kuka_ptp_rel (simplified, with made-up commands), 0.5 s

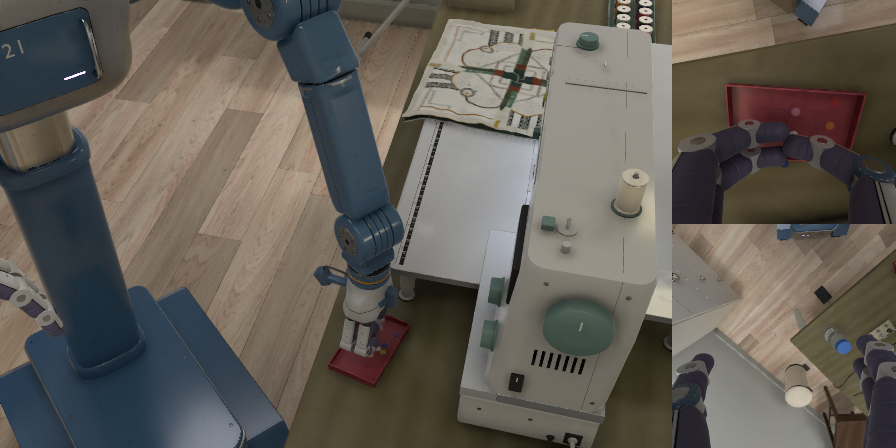R joints 137 0 45 0 -88 -90, 668 -225 485, 4 -1 -100, 0 100 -1, 126, tips 0 -75 146, 12 74 147, -12 74 147. L joints 108 6 83 -5 -23 -63, 565 265 29, 0 0 -100, -47 88 0, 0, tips 0 8 129, 12 -5 130, -12 -4 131. Torso joints 810. Camera 1175 -189 1006, -60 40 -69, 57 82 -2

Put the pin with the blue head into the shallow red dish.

L: PTP_REL {A1 -1.92, A2 -0.82, A3 -1.30, A4 0.83, A5 0.61, A6 0.00}
L: SET_middle({middle_x 0.0, middle_y 1.1, middle_z -0.4})
